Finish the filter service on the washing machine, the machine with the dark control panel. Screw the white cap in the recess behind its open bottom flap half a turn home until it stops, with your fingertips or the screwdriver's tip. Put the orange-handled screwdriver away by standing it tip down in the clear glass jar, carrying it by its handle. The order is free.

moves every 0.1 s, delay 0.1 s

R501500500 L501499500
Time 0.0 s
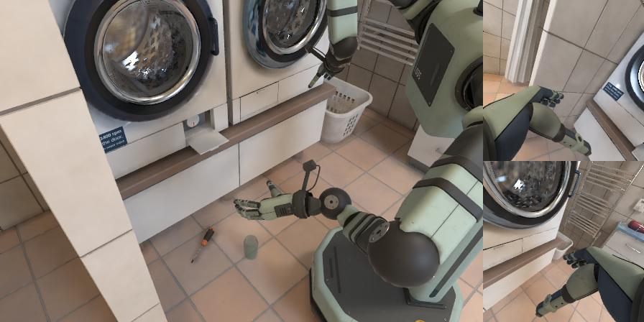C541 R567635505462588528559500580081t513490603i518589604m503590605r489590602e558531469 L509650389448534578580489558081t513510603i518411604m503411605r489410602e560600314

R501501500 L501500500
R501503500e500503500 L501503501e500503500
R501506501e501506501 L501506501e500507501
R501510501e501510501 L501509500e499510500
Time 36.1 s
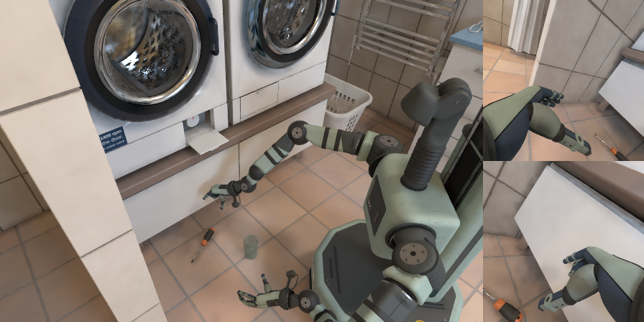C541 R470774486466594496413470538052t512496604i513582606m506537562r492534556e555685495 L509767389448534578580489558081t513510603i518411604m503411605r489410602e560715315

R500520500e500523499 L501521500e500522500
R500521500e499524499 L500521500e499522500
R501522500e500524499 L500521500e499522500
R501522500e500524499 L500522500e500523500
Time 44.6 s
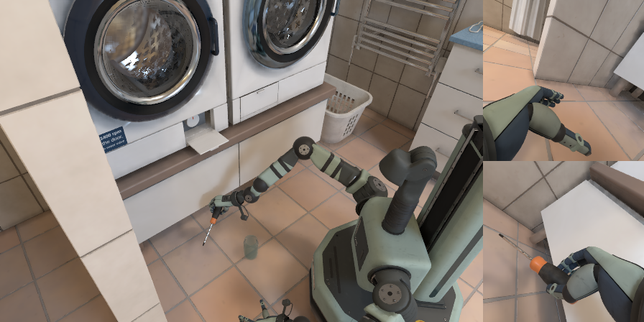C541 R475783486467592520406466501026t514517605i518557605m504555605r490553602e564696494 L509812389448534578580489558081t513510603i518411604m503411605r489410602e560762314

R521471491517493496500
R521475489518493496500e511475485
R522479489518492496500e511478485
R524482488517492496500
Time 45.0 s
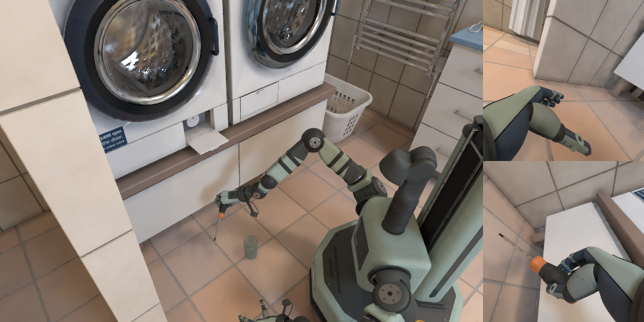C541 R485770482468585541405475479026t514517605i518557605m504555605r490553602e569684488 L509812389448534578580489558081t513510603i518411604m503411605r489410602e560762314

R526484488517493496500
R528487487517493495500
R529490486516493495500
R528493487515493495500t499529490
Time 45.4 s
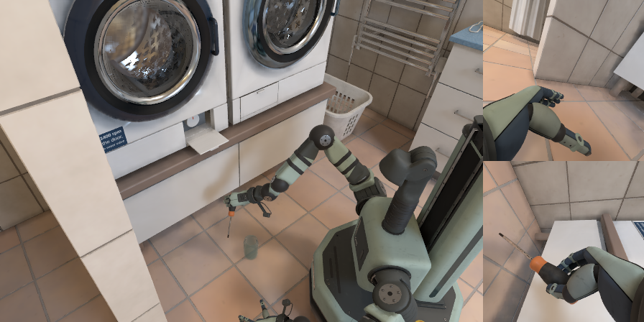C541 R496764477468575558407487464026t514517605i518557605m504555605r490553602e574676478 L509812389448534578580489558081t513510603i518411604m503411605r489410602e560762314

R526497488514493495500
R523500489513494495500
R520504491511495495500
R517508492509495495500
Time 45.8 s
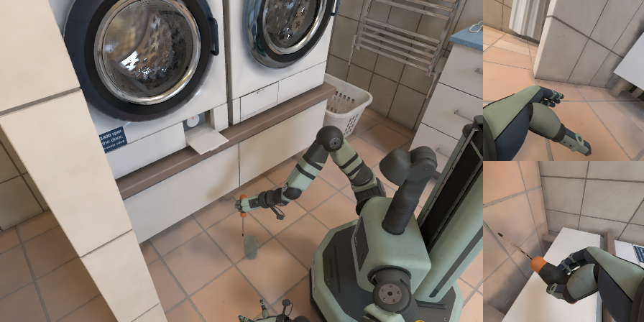C541 R506764473466565568411502454026t513517605i518556605m504555605r490553602e577672469 L509812389448534578580489558081t513510603i518411604m503411605r489410602e560762314

R511513495506496497500
R505518497
R502515499501500500500
hold
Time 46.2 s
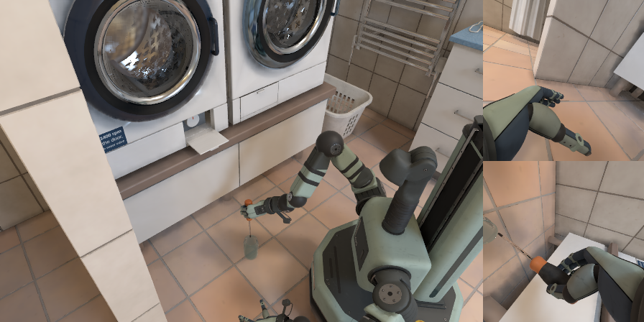C541 R509769472466562570413507451026t513517605i518556605m504555605r490553602e573675465 L509812389448534578580489558081t513510603i518411604m503411605r489410602e560762314

hold
R501507504501500500500
R503516506503500501500
R503526505503500501500
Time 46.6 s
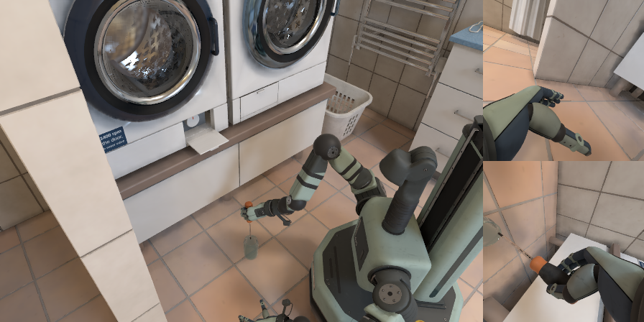C541 R509772473466561571413507452026t513517605i518556605m504555605r490553602e570677463 L509812389448534578580489558081t513510603i518411604m503411605r489410602e560762314

R503531501502500501500
R502534499
R502534498501500500500
R501531498501500500500e480531491
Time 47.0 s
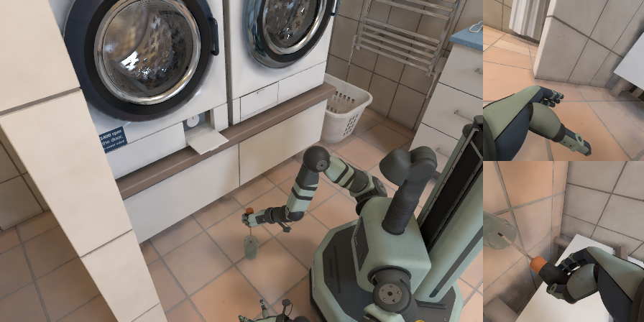C541 R510785473465559573413508452026t513517605i518556605m504555605r490553602e561689457 L509812389448534578580489558081t513510603i518411604m503411605r489410602e560762314

R501528498
R501524498
R501521498501500501500e488524500
R501517498e489522506
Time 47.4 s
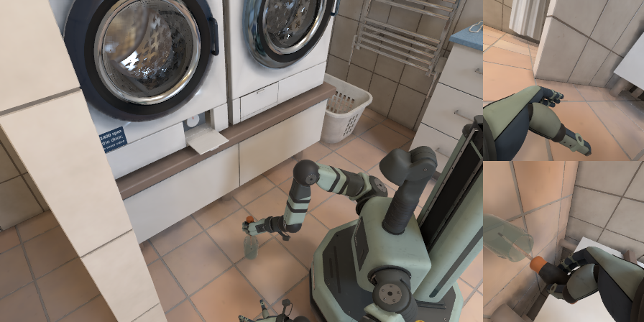C541 R510798472465558574413508452026t513517605i518556605m504555605r490553602e555700455 L509812389448534578580489558081t513510603i518411604m503411605r489410602e560762314

R501515499e491518508
R501511500
R501508499
hold
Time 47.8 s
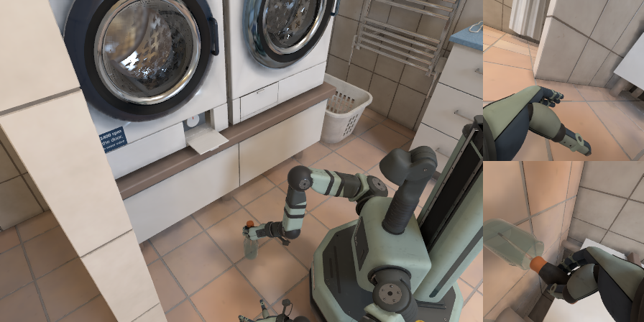C541 R510802472465557574413508452026t513517605i518556605m504555605r490553602e552706457 L509812389448534578580489558081t513510603i518411604m503411605r489410602e560761314

R501502500
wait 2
Rt501522494i500489497m500493497r500496499
R501502501t500508499i500496499m500497499r500499500
Rt500499500i500501500m500501500r500501500
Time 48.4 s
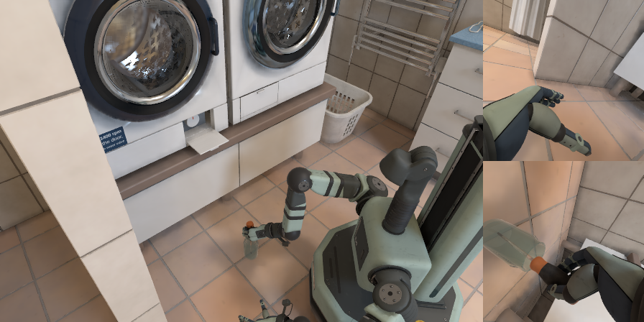C541 R510803472464557574413508452027t512516605i518556605m503555605r489553602e552706457 L509812389448534578580489558081t513510603i518411604m503411605r489410602e560762314

hold
R501501500i500501500m500501500r500501500
Rt501500500i500501500m500501500r500502500
Rt501498500i500503500m500503500r500503500
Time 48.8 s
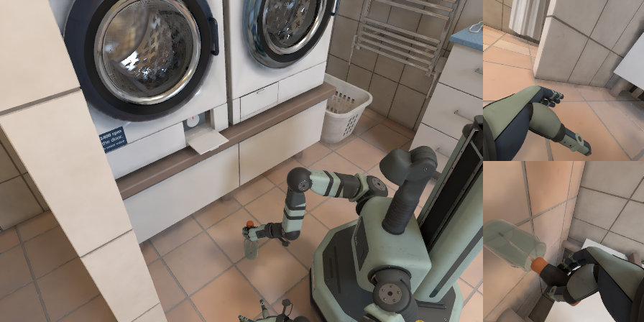C541 R510803472465557574413508452031t512514605i517558605m503557606r489555602e552706457 L509812389448534578580489558081t513510603i518411604m503411605r489410602e560762314

R501499499t501496500i500507500m500508500r500508500
R503496495t501494500i500509500m500510500r500511500
R505492489t500493500i500510500m500511500r500512500
R508487482t500492500i500510500m500511500r500513500e503494493
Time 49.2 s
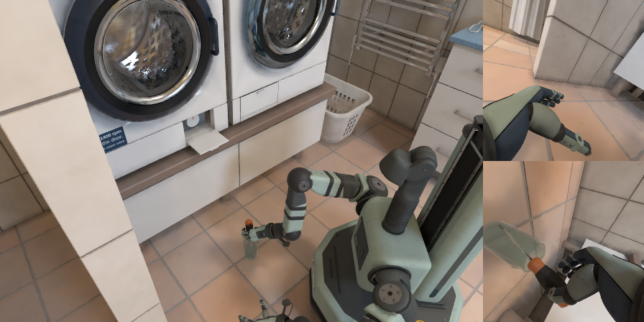C541 R512802470465557574413508452046t513509605i518567606m503567606r489566603e553705455 L509812389448534578580489558081t513510603i518411604m503411605r489410602e560762314

R511482478t500491500i500511500m500511500r500513500
R512476476t500490500i500511500m500511500r500512499
R512471476t500490500i500511500m500511500r500511499
R511470478t500490499i500511499m500511500r500511500
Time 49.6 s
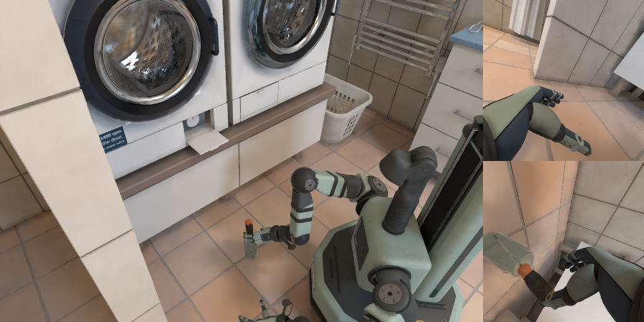C541 R517791459464557574413508452076t512495605i518584606m503582606r489583602e557699450 L509812389448534578580489558081t513510603i518411604m503411605r489410602e560762314

R509472482t500493498m500509499r500509500
R508475485
R506479488
R504487492t500499500m500501500
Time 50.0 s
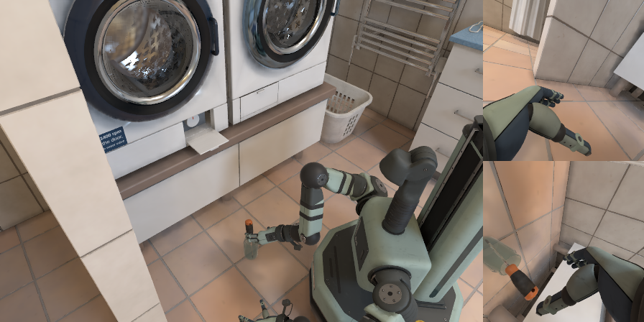C541 R519782454464557574413508452081t513490603i518587605m503589605r489590602e563690447 L509812389448534578580489558081t513510603i518411604m503411605r489410602e560762314

hold
hold
hold
hold
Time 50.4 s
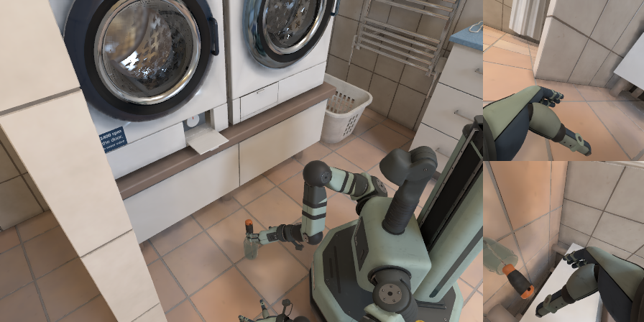C541 R520781453464557574413508452081t512489603i518587605m503590605r489590602e563689446 L509812389448534578580489558081t513510603i518411604m503411605r489410602e560762314

hold
hold
hold
hold
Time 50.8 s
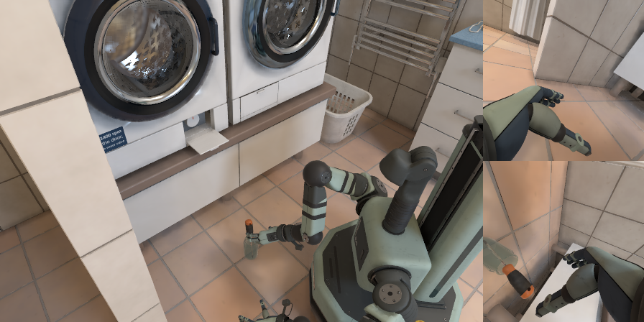C541 R520781453464557574413508452081t512490603i518587605m503590605r489590602e563689446 L509812389448534578580489558081t513510603i518411604m503411605r489410602e560762314

hold
hold
hold
hold
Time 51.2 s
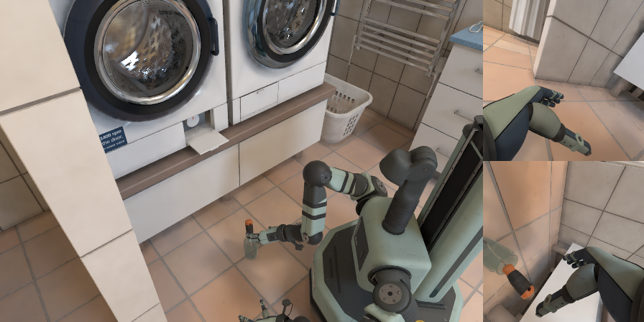C541 R520781453464557574413508452081t512490603i518587605m503590605r489590602e563689446 L509812389448534578580489558081t513510603i518411604m503411605r489410602e560762314

hold
hold
hold
hold
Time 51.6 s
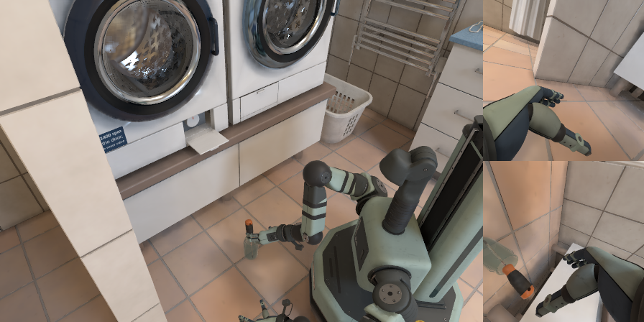C541 R520781453464557574413508452081t512490603i518587605m503590605r489590602e563689446 L509812389448534578580489558081t513510603i518411604m503411605r489410602e560762314

hold
hold
hold
hold
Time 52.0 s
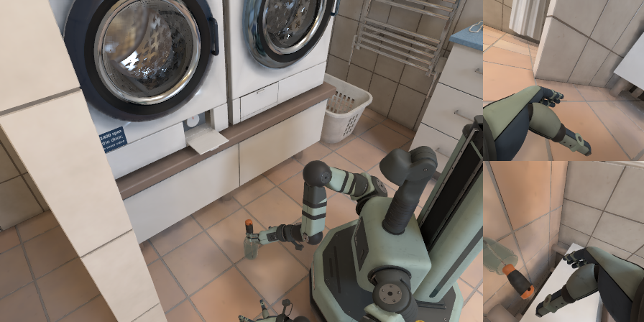C541 R520781453464557574413508452081t512490603i518587605m503590605r489590602e563689446 L509812389448534578580489558081t513510603i518411604m503411605r489410602e560762314

done
